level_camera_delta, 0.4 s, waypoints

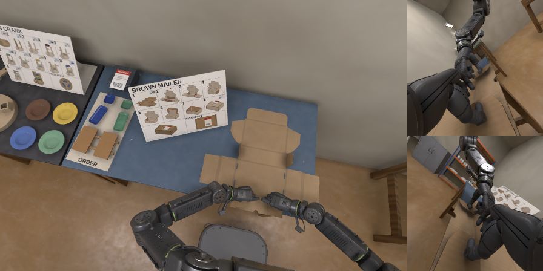R 293 1078 93, -34 93 15, -85 -37 37, 19, tips 14 17 90, 14 61 91, 5 37 62, -8 34 55, -18 33 50. L 215 1079 109, 37 93 0, -93 37 0, 19, tips 13 -17 90, 14 -61 91, 5 -37 62, -9 -34 56, -18 -33 50. Base. Camera 1098, 1 93 36, 100 -1 0

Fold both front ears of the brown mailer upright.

R557460547498500495499t500501500i500500500m500500500r500500500l501500500 L520459550500498521501t501500500i500500500m500500501r500500500l501500500 B500500500
